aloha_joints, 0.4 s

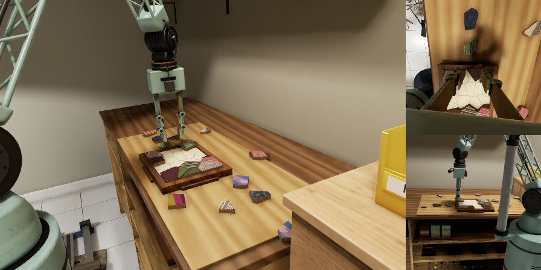R joints -40 30 119 1 30 -45, 524 419 889, 1 2 -100, 100 -9 0, 47. Torso joints 35. Base. Camera 236 -559 1230, 37 87 -33, 91 -41 -7
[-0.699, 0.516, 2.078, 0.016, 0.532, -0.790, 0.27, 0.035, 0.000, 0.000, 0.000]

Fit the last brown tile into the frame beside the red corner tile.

[-0.647, 0.444, 2.246, -0.005, 0.455, -1.391, 0.21, 0.035, 0.000, 0.000, 0.000]
